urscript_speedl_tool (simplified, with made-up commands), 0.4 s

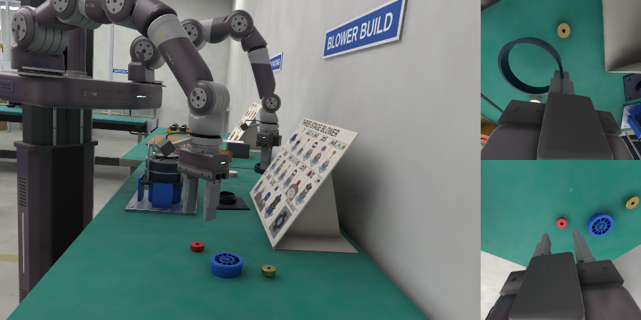R -60 241 703, -1 100 0, 79 0 -62, 45. L 111 250 1264, 1 100 0, -42 1 -91, 5. Base. Camera 326, 2 18 98, 100 -9 0

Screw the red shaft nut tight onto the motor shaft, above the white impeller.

right: speedl(in_tool([-0.001, 0.000, 0.000, 0.00, 0.00, 0.00]), a=5)
right: rq_move(132)
left: speedl(in_tool([-0.088, 0.192, -0.093, -0.01, -0.02, 0.48]), a=5)
left: rq_move(254)
set_base([0.000, 0.000, 0.000])
